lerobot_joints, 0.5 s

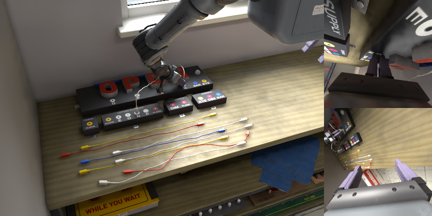R joints -53 50 34 132 -73 -5 -70, 210 -320 240, 13 51 -85, -18 -83 -53, 94. L joints 34 31 -67 55 -35 13 21, 508 150 21, 24 -66 -71, 94 34 0, 11. Torso joints 627. Base. Camera -694 687 897, 74 -27 -62, -34 -94 0
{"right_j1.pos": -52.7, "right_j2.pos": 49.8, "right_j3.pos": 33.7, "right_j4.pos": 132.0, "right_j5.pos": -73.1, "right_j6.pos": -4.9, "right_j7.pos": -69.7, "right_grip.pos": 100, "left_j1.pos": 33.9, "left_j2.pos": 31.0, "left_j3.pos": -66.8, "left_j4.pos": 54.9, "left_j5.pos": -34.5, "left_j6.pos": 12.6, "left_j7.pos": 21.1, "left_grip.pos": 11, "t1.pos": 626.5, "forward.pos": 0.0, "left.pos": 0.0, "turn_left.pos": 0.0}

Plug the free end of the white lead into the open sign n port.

{"right_j1.pos": -52.7, "right_j2.pos": 49.9, "right_j3.pos": 33.6, "right_j4.pos": 132.0, "right_j5.pos": -73.1, "right_j6.pos": -4.9, "right_j7.pos": -69.7, "right_grip.pos": 100, "left_j1.pos": 33.9, "left_j2.pos": 31.2, "left_j3.pos": -66.8, "left_j4.pos": 55.4, "left_j5.pos": -34.4, "left_j6.pos": 11.9, "left_j7.pos": 21.1, "left_grip.pos": 27, "t1.pos": 626.7, "forward.pos": -0.1, "left.pos": -0.1, "turn_left.pos": 0.0}
